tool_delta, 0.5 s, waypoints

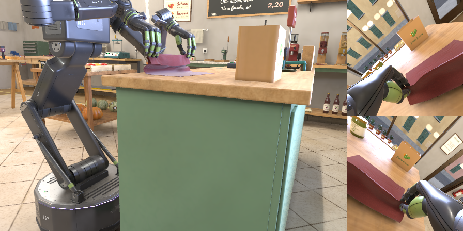R -75 -6 971, 16 98 -9, 84 -18 -52, 0, tips 16 40 124, 22 54 125, 4 52 125, -13 47 122, -28 49 110. L 58 -6 1171, 16 98 -9, -84 18 51, 0, tips 15 -39 124, 21 -54 126, 4 -53 124, -13 -48 122, -28 -50 110. Camera 948, 1 23 97, 100 -2 0

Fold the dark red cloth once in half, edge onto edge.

R502535531484500500500t500509497i499493497m500498499l500500500 L499466531516500500500t501489496i499508497m500501500l500499500
